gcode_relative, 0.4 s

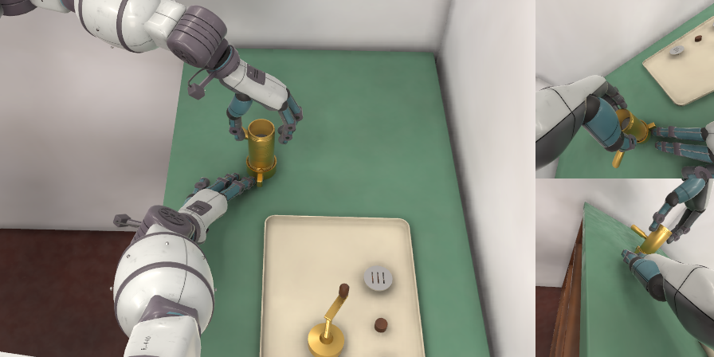R 712 -16 763, 16 12 -98, 81 56 19, 35, tips 73 128 92, 37 178 119, 6 189 126. L 859 70 910, -1 0 -100, -92 38 1, 64, tips 21 -15 153, 30 -100 155, 5 -99 154. Base. Camera 488 -814 1937, 25 58 -77, 92 -39 1

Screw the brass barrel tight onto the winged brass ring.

T1 G91 G1 X0.0 Y0.0 Z0.0 A0.0 B0.0 C0.0 S32.2
T2 G91 G1 X1.3 Y1.7 Z-0.2 A-0.1 B0.1 C40.2 S63.4
